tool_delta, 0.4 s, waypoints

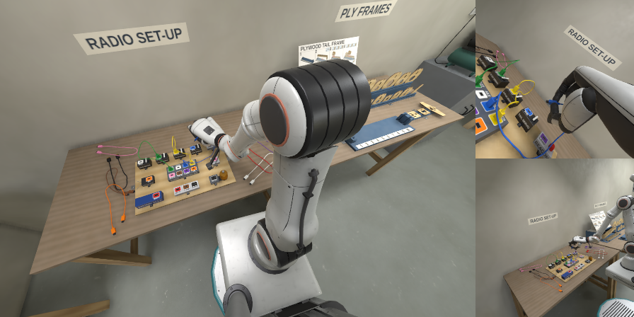R -202 589 554, -38 78 49, -64 -61 47, 0, tips 24 55 155, 26 78 156, 9 64 88, -14 62 79, -31 60 72. Base. Camera 715, 0 81 58, 100 0 0

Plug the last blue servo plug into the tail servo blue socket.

R502507502515491531500t504523486i505479486m500500500r500500500l501500500 B500500500
